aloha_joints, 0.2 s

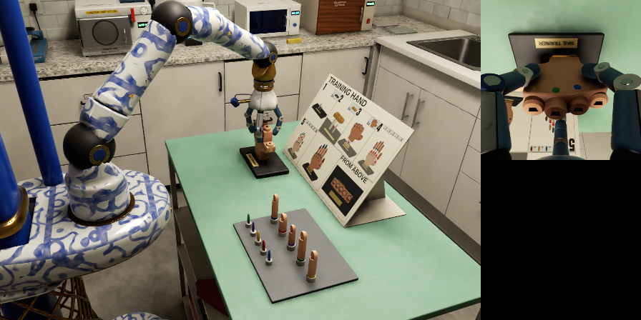R joints -23 39 0 81 0 60 -37, 557 210 107, 0 0 -100, 51 86 0, 64, tips 0 -39 147, 34 20 147, -36 21 147. Torso joints 541. Base. Camera 133 -892 715, 26 82 -52, 95 -30 1
[-0.403, 0.685, -0.006, 1.411, 0.003, 1.045, -0.641, 0.45, 0.000, -0.039, 0.147, 0.034, 0.020, 0.147, -0.036, 0.021, 0.147, 0.541, 0.000, 0.000, 0.000]

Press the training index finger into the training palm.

[-0.403, 0.672, -0.005, 1.402, 0.002, 1.066, -0.641, 0.42, 0.000, -0.037, 0.147, 0.032, 0.019, 0.147, -0.034, 0.020, 0.146, 0.541, 0.000, 0.000, 0.000]
